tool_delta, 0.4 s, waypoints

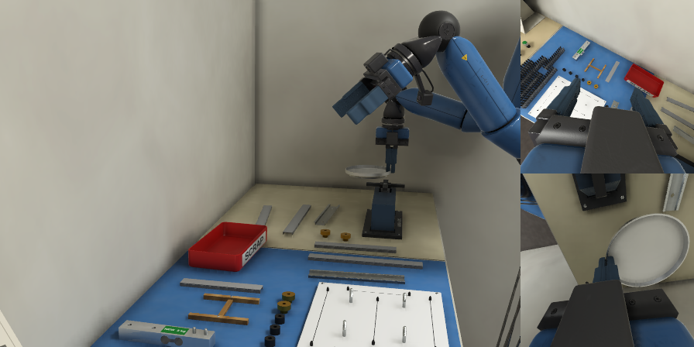R 392 381 1838, 0 100 -1, -98 0 22, 3. L 166 135 1173, -75 66 -10, -13 0 99, 94. Base. Camera 497, 0 21 98, 100 0 0

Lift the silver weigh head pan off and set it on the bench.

R488504569498499500497 L500500500
